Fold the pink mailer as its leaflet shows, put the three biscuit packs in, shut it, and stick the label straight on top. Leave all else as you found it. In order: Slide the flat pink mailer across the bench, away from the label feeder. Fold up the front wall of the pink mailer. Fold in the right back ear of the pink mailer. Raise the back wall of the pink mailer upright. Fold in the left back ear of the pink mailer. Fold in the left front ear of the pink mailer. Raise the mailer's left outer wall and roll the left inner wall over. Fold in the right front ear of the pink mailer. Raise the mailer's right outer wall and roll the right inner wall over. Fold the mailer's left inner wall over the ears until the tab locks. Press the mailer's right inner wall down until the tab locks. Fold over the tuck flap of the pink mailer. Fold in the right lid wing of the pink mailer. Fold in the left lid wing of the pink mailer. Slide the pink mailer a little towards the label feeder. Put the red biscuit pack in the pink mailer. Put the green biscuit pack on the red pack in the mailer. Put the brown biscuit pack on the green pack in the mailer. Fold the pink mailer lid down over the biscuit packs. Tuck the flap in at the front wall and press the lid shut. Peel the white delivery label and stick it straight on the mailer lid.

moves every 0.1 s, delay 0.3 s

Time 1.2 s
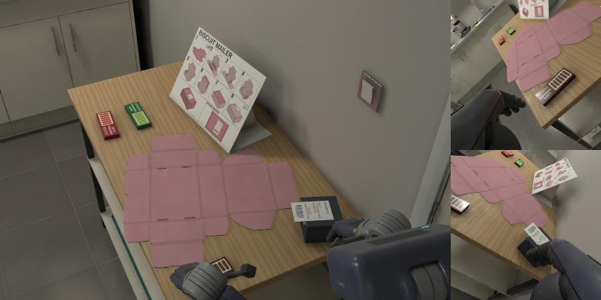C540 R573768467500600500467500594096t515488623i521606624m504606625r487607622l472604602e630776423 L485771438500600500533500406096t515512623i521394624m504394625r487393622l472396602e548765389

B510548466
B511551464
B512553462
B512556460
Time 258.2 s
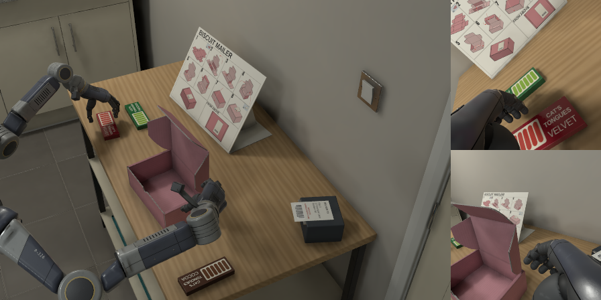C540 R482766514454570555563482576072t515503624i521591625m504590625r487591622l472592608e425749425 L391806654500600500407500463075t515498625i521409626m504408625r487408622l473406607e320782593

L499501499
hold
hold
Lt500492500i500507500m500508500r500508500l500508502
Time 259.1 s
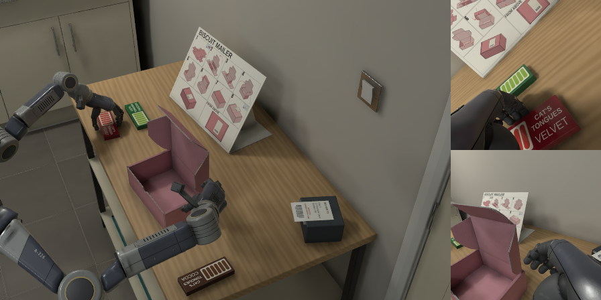C540 R482766514454570555563482576072t515503624i521591625m504590625r487591622l472592608e425749425 L393812654500600500407500464061t515491625i521415626m504415625r487415622l473414609e320784591

Lt500488498i500502499m500501499r500501500
Lt500480497i500506499m500504499
Lt500481497i500508499r501502499
Lt500481497i500512498m501508499r501503499l500503500
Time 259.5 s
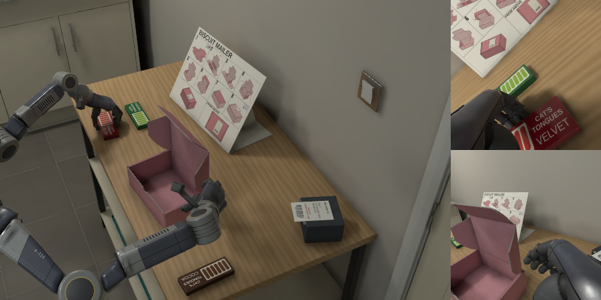C540 R482766514454570555563482576072t515503624i521591625m504590625r487591622l472592608e425749425 L393812654500600500407500464054t516490625i521421626m504420625r487422622l473421610e320784591

hold
hold
L502483493501499499500m500507499l500501500
L506469483
R499499499 L512469465501498499500
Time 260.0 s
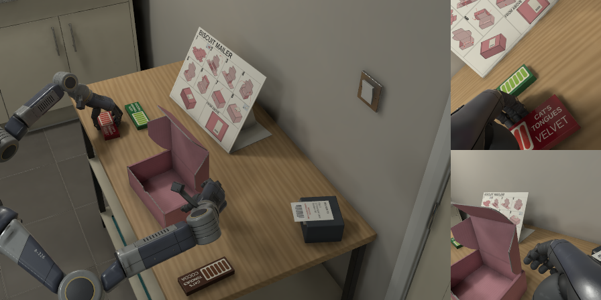C540 R482766514454570555563482576072t515503624i521591625m504590625r487591622l472592608e425749425 L393812654500600500407500464050t516486624i521421625m504421625r488421622l473424609e320784591

L518476449501497499500
L521480442502496499500
L521482441502496499500
L521482440501496498500
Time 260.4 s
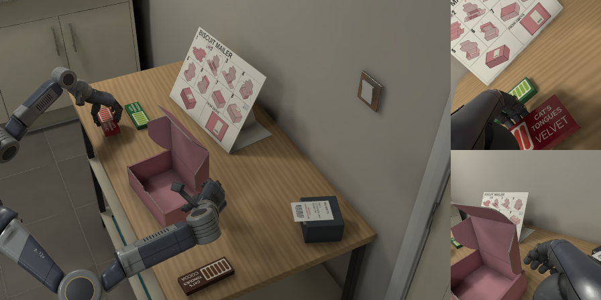C540 R481766514454570555563482576072t515503624i521591625m504590625r487591622l472592608e425749425 L396803646501600501407502462050t516487624i521421625m504421625r488421621l473425609e320785589

L521482442501496498500e509502492
L519483447502496499500e511500498
L517485452502497499500e515498501
L515488458501497499500
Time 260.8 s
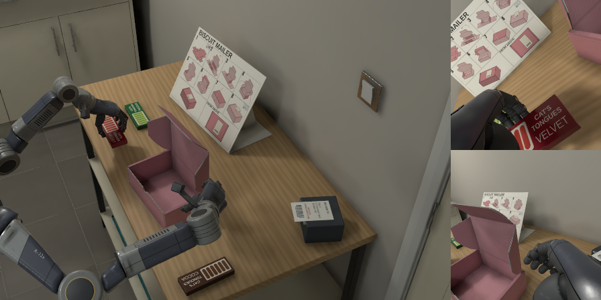C540 R482766514454570555563482576072t515503624i521591625m504590625r487591622l472592608e425749425 L406794620503600504410505456050t516487624i521421625m504421625r488421621l473425609e323789581

L514489463500498499500
L515490467500498499500
L517492469500497500500
L518495469499497500500
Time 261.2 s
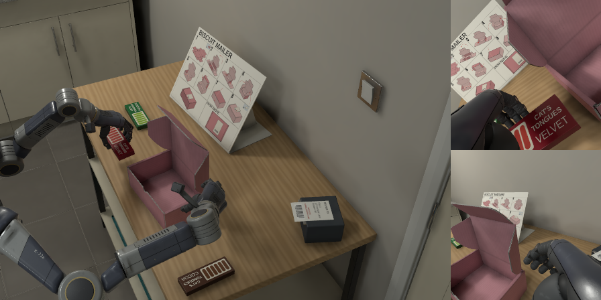C540 R482766514454570555563482576072t515503624i521591625m504590625r487591622l472592608e425749426 L415788598505600507413508452050t516487624i521421625m504421625r488421621l473425609e329789580

L519497469498497500500
L519499470497498501500
L519500471497498501500
L520499470498498501500e527487498
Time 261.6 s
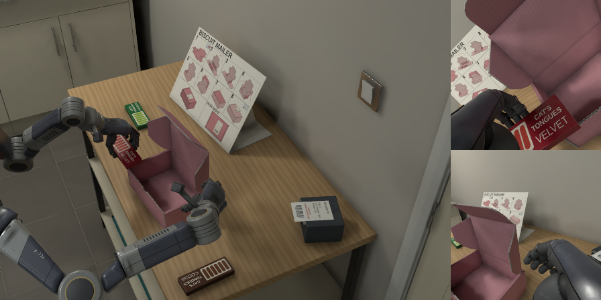C540 R482766514454570555563482576072t515503624i521591625m504590625r487591622l472592608e425749425 L422785586505600508415508449050t516487624i521421625m504421625r488421621l473425609e339786581

L521496470498498501500e530484497
L524494467498499501500
L528495466498499502500t499481497
L535502476498499501500
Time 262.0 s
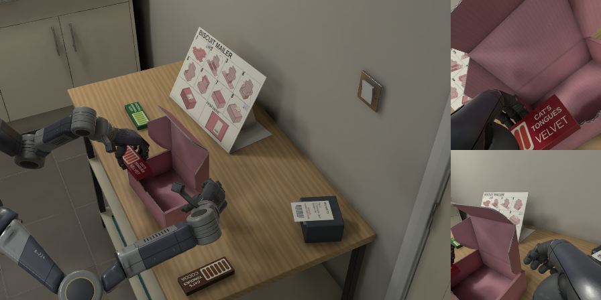C540 R482766514454570555563482576072t515503624i521591625m504590625r487591622l472592608e425749425 L432785570503600504417505445050t516487624i521421625m504421625r488421621l473425609e350781580

L540513491498499500500
L534528505
L525539513
L513541512
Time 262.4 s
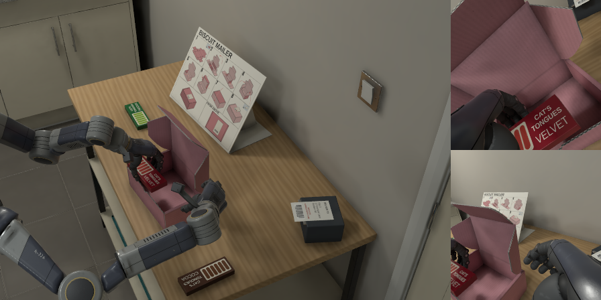C540 R482766514454570555563482576072t515503624i521591625m504590625r487591622l472592608e425749425 L445784557500600501418501443050t516487624i521421625m504421625r488421621l473425609e365773575

L504536507
L500528504e493506501
L499520502
L499512502
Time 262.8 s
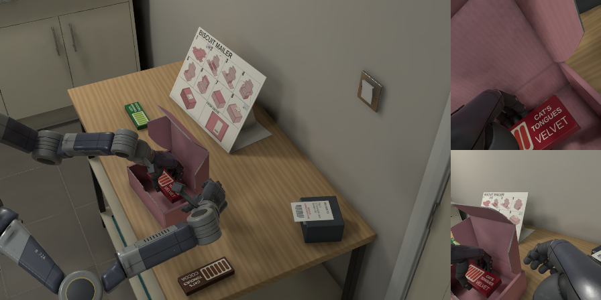C540 R482766514454570555563482576072t515503624i521591625m504590625r487591622l472592608e425749425 L458799560500600500418500442050t516487624i521421625m504421625r488421621l473425609e366773573

L499508501
L498506501
L498505500
L499503500
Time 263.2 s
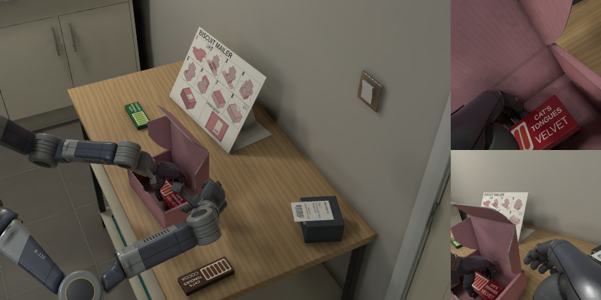C540 R482766514454570555563482576072t515503624i521591625m504590625r487591622l472592608e425749425 L458809561500600500418500442050t516487624i521421625m504421625r488421621l473425609e363775573

hold
hold
hold
hold
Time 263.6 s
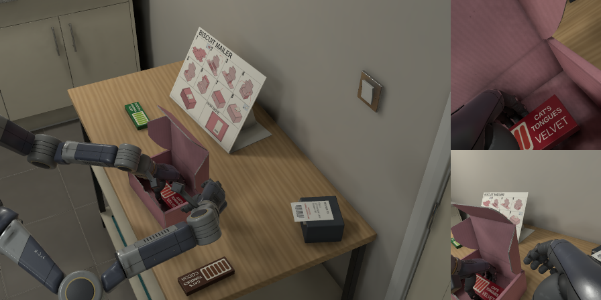C540 R482766514454570555563482576072t515503624i521591625m504590625r487591622l472592608e425749425 L458811561500600500418500442050t516487624i521421625m504421625r488421621l473425609e363776573

hold
L498498502
hold
L498499501
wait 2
Lt500485499i500508500m500506499r500502500
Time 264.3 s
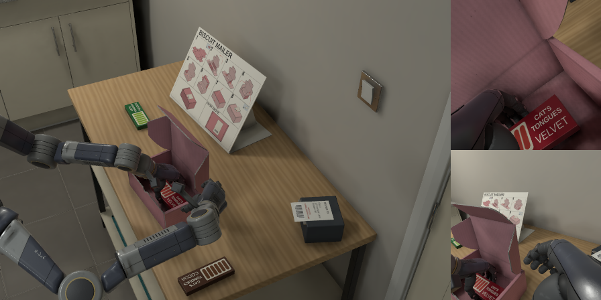C540 R482766514454570555563482576072t515503624i521591625m504590625r487591622l472592608e425749425 L458811561500600500418500442050t516487624i521421625m504421625r488421621l473425609e363776573

Lt500495500i500503500m500502500r500501500
Lt500501500i500499500m500499500r500499500l500499500
Lt500501500i500498500m500498500r500498500l500497500
Lt500502500i500497500m500496500r500496500l500496500
Lt500503500i500496500m500496500r500495500l500495500
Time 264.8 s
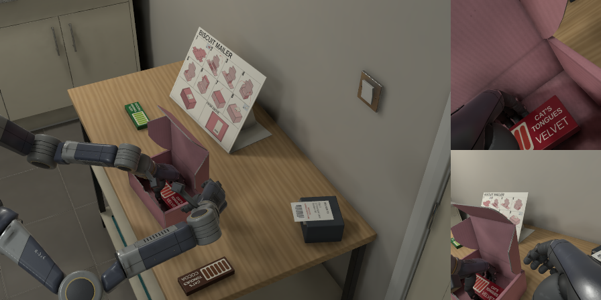C540 R482766514454570555563482576072t515503624i521591625m504590625r487591622l472592608e425749425 L458811561500600500418500442051t516488625i521421626m504421625r488421622l473425609e363776573

Lt500510500i500489500m500489500r500489500l500484498
Lt500508500i500491500m500491500
Lr500494500
hold
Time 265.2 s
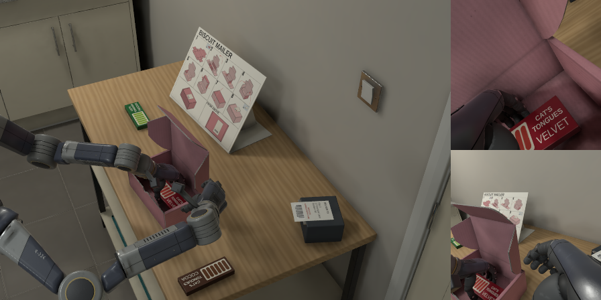C540 R482766514454570555563482576072t515503624i521591625m504590625r487591622l472592608e425749425 L458811561500600500418500442058t516490625i521418625m504417625r488417622l473421610e363776573

hold
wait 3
L498498500
L498492500
L498483500
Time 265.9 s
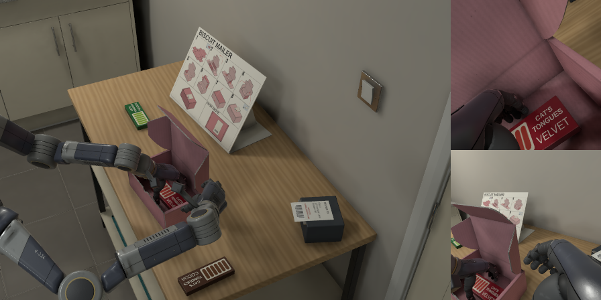C540 R482766514454570555563482576072t515503624i521591625m504590625r487591622l472592608e425749425 L458811561500600500418500442075t516499625i521409625m504408625r488408622l473407608e363776573

L497473500
L496467499
L493461496
L488459492
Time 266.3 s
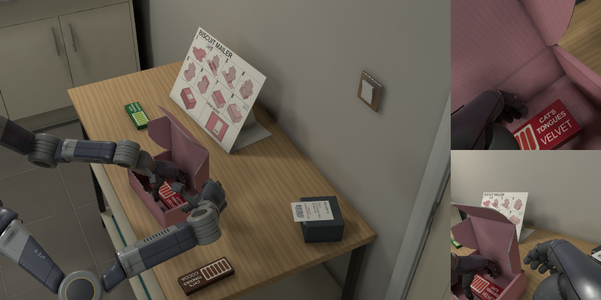C540 R482766514454570555563482576072t515503624i521591625m504590625r487591622l472592608e425749425 L458806561500600500418501442075t516499625i521409625m504408625r488408622l473407608e363775573

L478464488e506494503
L469471488t499500500
L461483504501502500500
L456493521501503499500
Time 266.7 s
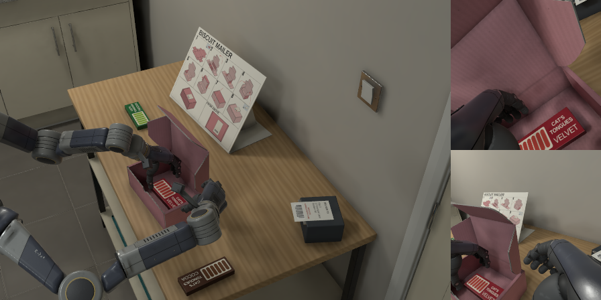C540 R482766514454570555563482576072t515503624i521591625m504590625r487591622l472592608e425749425 L454789558501600500418501442075t516498625i521409625m504408625r488408622l473407608e367772574

L460500529501503499500
L468503530
L474505529501502500500
L476505529501502499500
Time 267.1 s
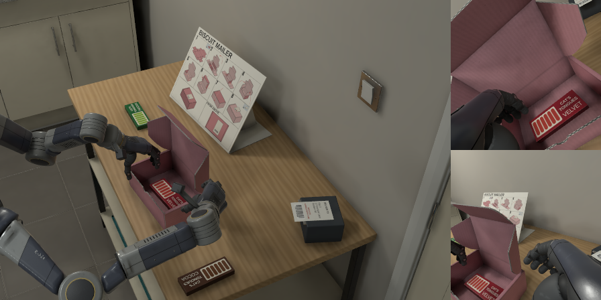C540 R482766514454570555563482576072t515503624i521591625m504590625r487591622l472592608e425749425 L437783562503600501417503445075t515499625i521409625m504408625r488408622l473407608e360777578

L479504530500502499500e472510505
L482503531500502500500e477507505
L485503532501501500500e481505503
L487504532500501500500e483504502
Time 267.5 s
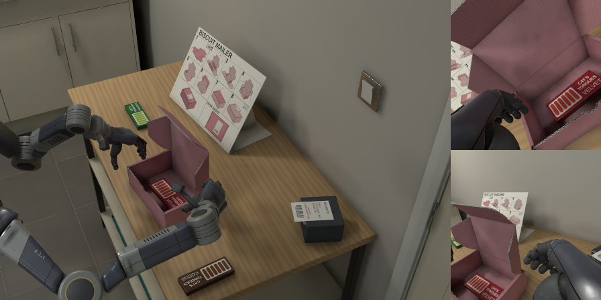C540 R482766514454570555563482576072t515503624i521591625m504590625r487591622l472592608e425749425 L426785575504600502415505448075t515499625i521409625m504408625r488408622l473407608e346784580

L490504534500501500500e486503503
L491504537e489501505
L492504547500501501500
L492505558
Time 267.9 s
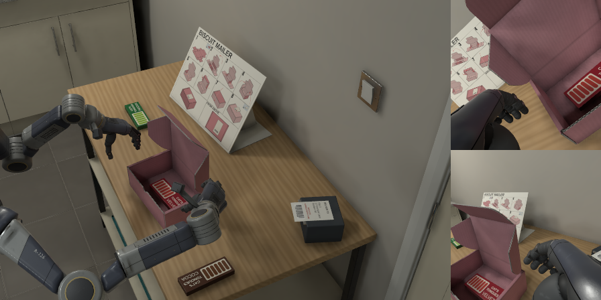C540 R482766514454570555563482576072t515503624i521591625m504590625r487591622l472592608e425749425 L420787589504600502414505450075t515499625i521409625m504408625r488408622l473407608e336786581

L491507563499501500500
L490507564499502500500
L490506564500502501500
L490506564e498485525
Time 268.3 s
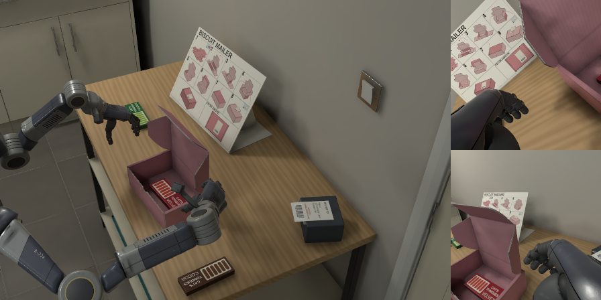C540 R482766514454570555563482576072t515503624i521591625m504590625r487591622l472592608e425749425 L417789611503600502413503451075t515499625i521409625m504408625r488408622l473407608e332786585

L491506564500501500500
L491506564500501500500
L491506564500501501500
L491506561500501501500
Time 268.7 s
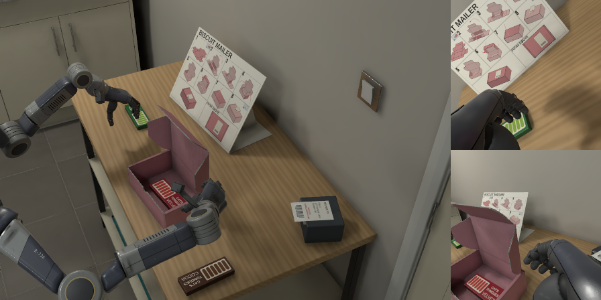C540 R482766514454570555563482576072t515503624i521591625m504590625r487591622l472592608e425749425 L413792640501600501412502453075t515499625i521409625m504408625r488408622l473407608e330781594

L492504549
L494503535501501500500
L497501517
L499499504
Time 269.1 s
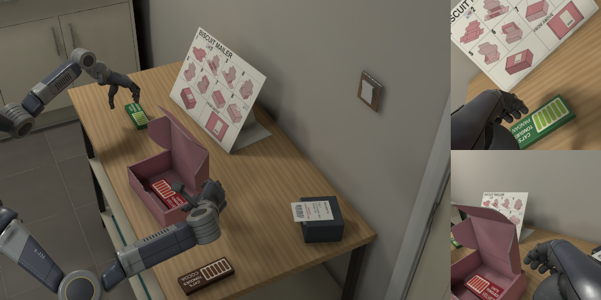C540 R482766514454570555563482576072t515503624i521591625m504590625r487591622l472592608e425749425 L409795667500600499411500455075t515499625i521409625m504408625r488408622l473407608e332771605

hold
hold
L500500499
hold
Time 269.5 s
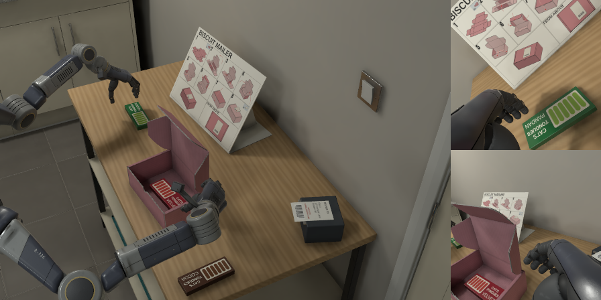C540 R482766514454570555563482576072t515503624i521591625m504590625r487591622l472592608e425749425 L408796674500600500410500456075t515499625i521409625m504408625r488408622l473407608e334766609

L504504497
L513511492
L521520488
L525527487
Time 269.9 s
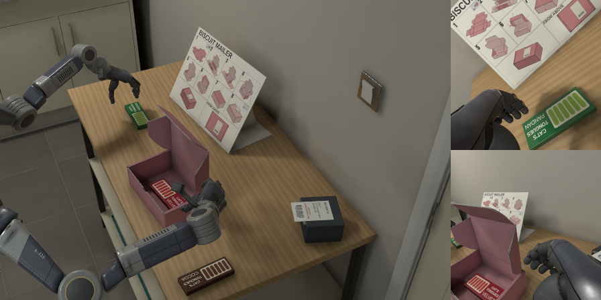C540 R482766514454570555563482576072t515503624i521591625m504590625r487591622l472592608e425749425 L408796674500600500410500456075t515499625i521409625m504408625r488408622l473407608e334766609

L521529489
L511526493
L503517497
L499507499
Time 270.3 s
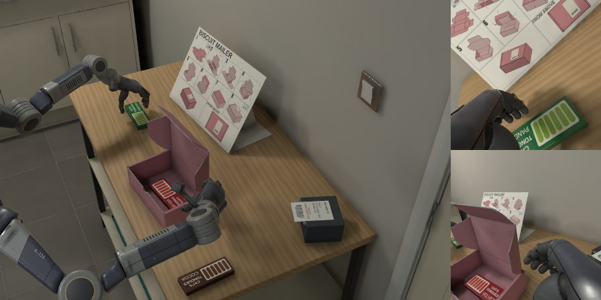C540 R482766514454570555563482576072t515503624i521591625m504590625r487591622l472592608e425749425 L418806669500600500410500456075t515499625i521409625m504408625r488408622l473407608e338767607

hold
hold
hold
hold
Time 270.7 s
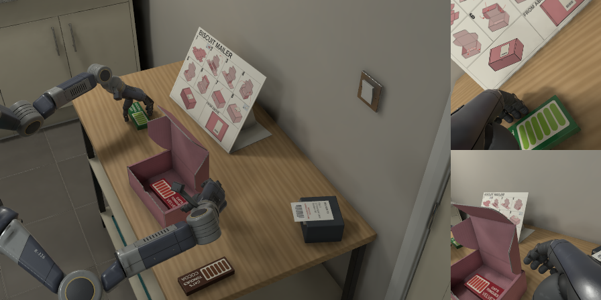C540 R482766514454570555563482576072t515503624i521591625m504590625r487591622l472592608e425749425 L420812668500600500410500456075t515499625i521409625m504408625r488408622l473407608e340768605

hold
L500499499
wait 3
Lt500492500i500508500m500508500r500508500l500513502
L499500499t500489500i500512500m500512500r500512500l500516502
Lt500489500i500511500m500512500r500512500
Lt500490500m500510500r500506500l500503500
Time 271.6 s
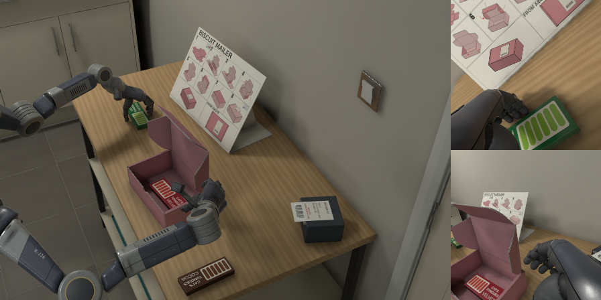C540 R482766514454570555563482576072t515503624i521591625m504590625r487591622l472592608e425749425 L420812668500600500410500456075t515499625i521409625m504408625r488408622l473407608e340768605

Lt500502500i499500500m500505500r500505500l500501500
Lt500497500i500502500m500500499r500501500l500501500
Lt501489499i500506499m500501499r500501500
Lt501480498i500509499m500503499r500502499
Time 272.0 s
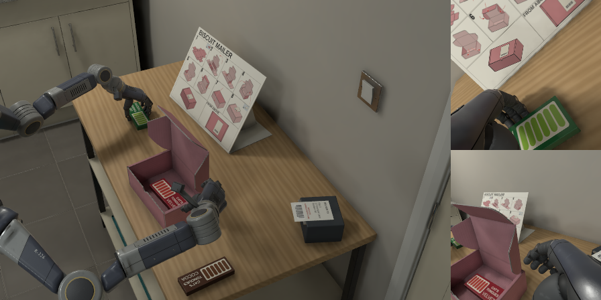C540 R482766514454570555563482576072t515503624i521591625m504590625r487591622l472592608e425749425 L420812668500600500410500456053t515488625i521420626m504420626r488420622l473422610e340768605

Li500509499
Lt501480497i500511499m500507499l500503500
Li499512498
hold
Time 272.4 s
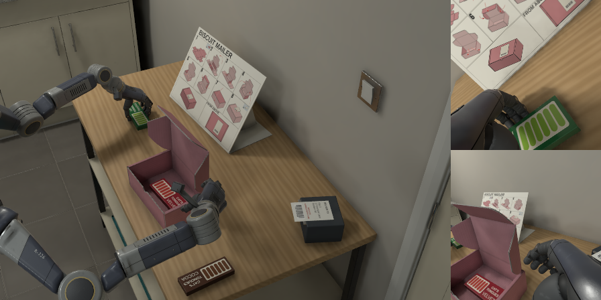C540 R482766514454570555563482576072t515503624i521591625m504590625r487591622l472592608e425749425 L420812668500600500410500456052t515488625i521421625m504421625r488421622l473423610e340768605

Lt500481497
L499491496
L499477489e495500502
L499470475500500499500
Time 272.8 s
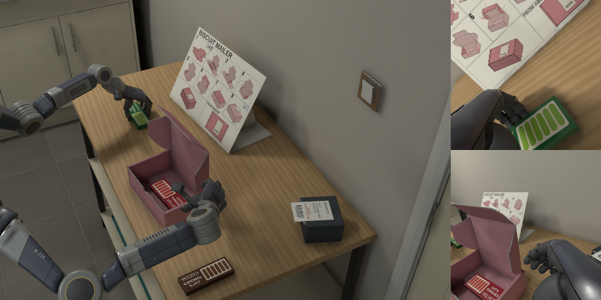C540 R482766514454570555563482576072t515503624i521591625m504590625r487591622l472592608e425749425 L420813668500600500410500456050t515487625i521422625m504422625r487422621l473426610e340768605

L499474456499499499500
L500480443499499499500
L501483439499499498500
L500485439
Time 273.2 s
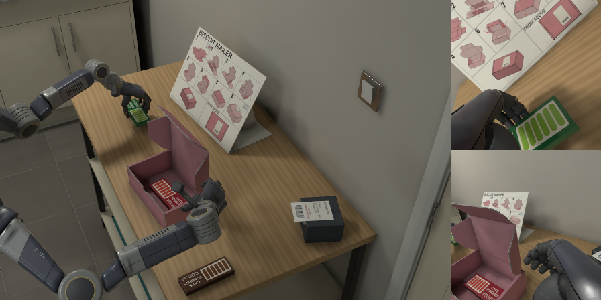C540 R482766514454570555563482576072t515503624i521591625m504590625r487591622l472592608e425749425 L420804660501600500410501455050t515487625i520422625m504422625r487422621l473426610e337770604

L500485439498499499500
L500484439498499499500
L500484440
L500485443499499499500e502506488
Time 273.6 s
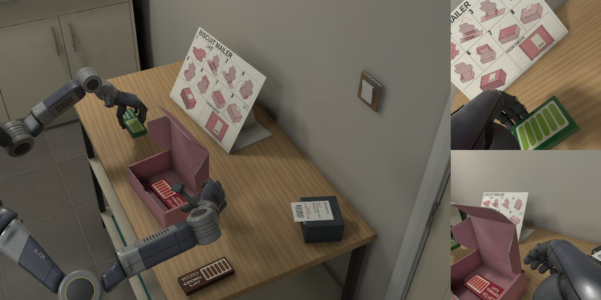C540 R482766514454570555563482576072t515503624i521591625m504590625r487591622l472592608e425749425 L420796634503600500411503454050t515487625i520422625m504422625r487422621l473426610e333780594

L500487448t499480497i500511499
L500488454499500499500
L500490459
L501491462499499500500
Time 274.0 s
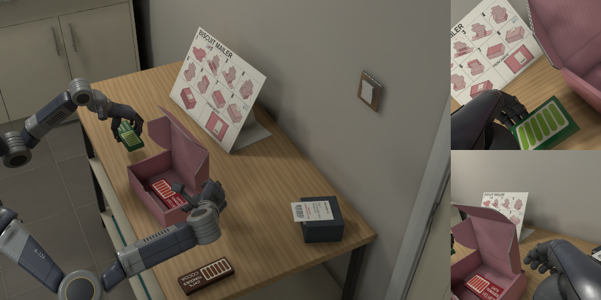C540 R482766514454570555563482576072t515503624i521591625m504590625r487591622l472592608e425749425 L421790608505600499412504452050t515487625i520422625m504422625r487422621l473426610e333785586

L504492464
L507492467499499500500
L509493468500499500500
L512495468500498501500
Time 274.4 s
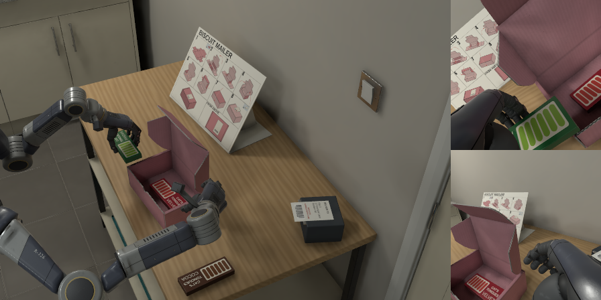C540 R482766514454570555563482576072t515503624i521591625m504590625r487591622l472592608e425749425 L422785590506600498413504451050t514487625i521422625m504422625r487421621l473426610e335786582

L516497468500498502500e525489501
L520497469501498502500e528487500
L522497470501498501500e530486496
L526498467500497502500e533484492
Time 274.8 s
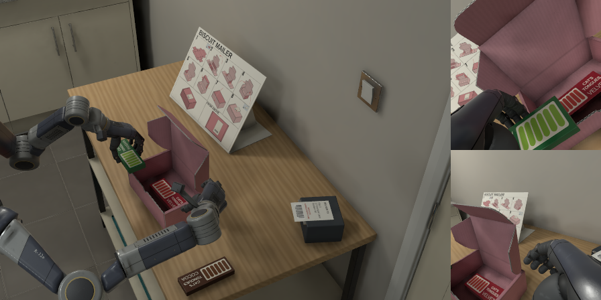C540 R482766514454570555563482576072t515503624i521591625m504590625r487591622l472592608e425749425 L427783576505600497414503449050t514487625i521422625m504422625r487421621l473426610e343784581

L530499464501497502500e537480487
L535504472501497502500
L539514490
L536526505500499500500
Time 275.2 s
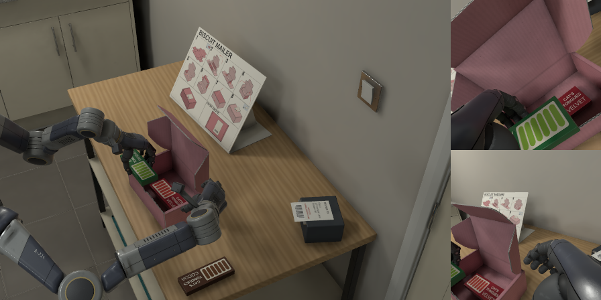C540 R482766514454570555563482576072t515503624i521591625m504590625r487591622l472592608e425749425 L439783561502600499416501446050t514487625i521422625m504422625r487421621l473426610e357778579

L527537513
L516539513
L506534508
L501524504
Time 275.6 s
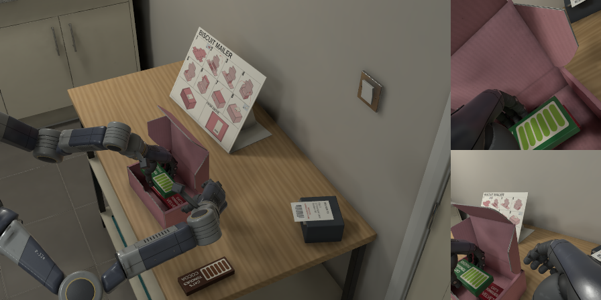C540 R482766514454570555563482576072t515503624i521591625m504590625r487591622l472592608e425749425 L455791558499600500418499443050t514487625i521422625m504421625r487421621l473426610e367771574

L499514502
L499508502
L498506501
L498504501
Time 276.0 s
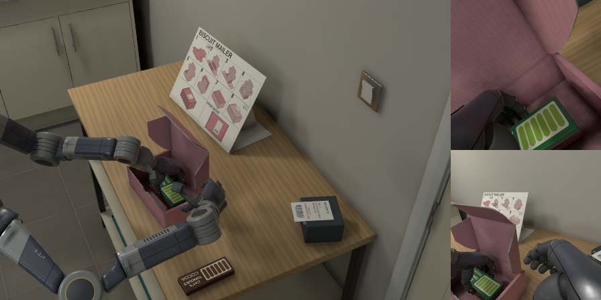C540 R482766514454570555563482576072t515503624i521591625m504590625r487591622l472592608e425749425 L458804560500600500417500443050t514487625i521422625m504421625r487421621l473426610e365774573

L499502501
hold
hold
hold
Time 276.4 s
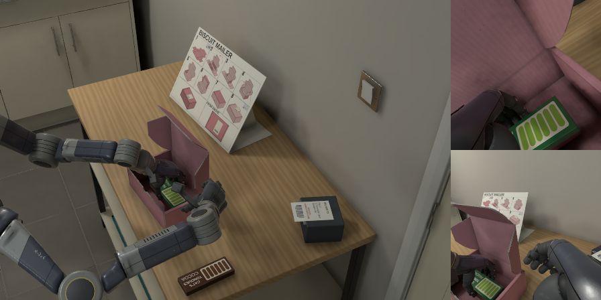C540 R482766514454570555563482576072t515503624i521591625m504590625r487591622l472592608e425749425 L458807560500600500417500444050t514487625i521422625m504422625r487421621l473426610e364775573

hold
hold
L498498501
hold
L498499501
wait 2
R500503493499494494500t500498500i500501500m500502500r500502500l500502500 Lt500485498i500509499m501505499r500501500
